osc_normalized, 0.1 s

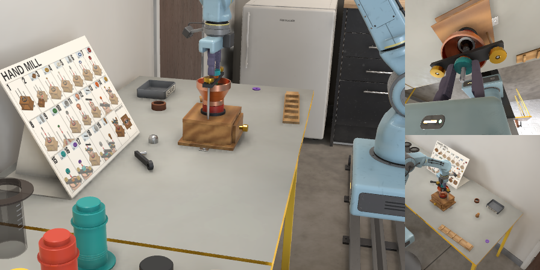R 559 -17 953, 0 0 -100, -12 -99 0, 31. Base. Camera 230 1432 1312, 23 -91 -35, -97 -25 2

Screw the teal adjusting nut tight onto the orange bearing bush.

[0.000, 0.000, 0.000, 0.000, 0.000, 0.000, -0.22, 0.000, 0.000, 0.000]
